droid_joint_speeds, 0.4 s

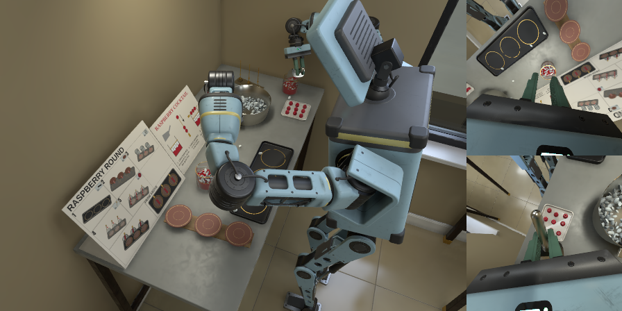R joints 119 74 -116 80 -59 102 -120, 362 -490 1043, -38 39 -84, 79 60 -8, 15. L joints 117 39 -83 102 105 -103 20, 438 181 1188, 0 -1 -100, 71 70 0, 25. Torso joints 498. Base. Camera 81 900 1970, 27 -62 -74, -91 -42 1

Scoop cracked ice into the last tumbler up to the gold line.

[-0.02, -0.03, 0.00, -0.09, 0.05, 0.06, -0.04, 1.00, 0.00, 0.00, 0.00, 0.00, 0.00, 0.00, 0.00, 0.77, 0.000, 0.000, 0.000, 0.000]
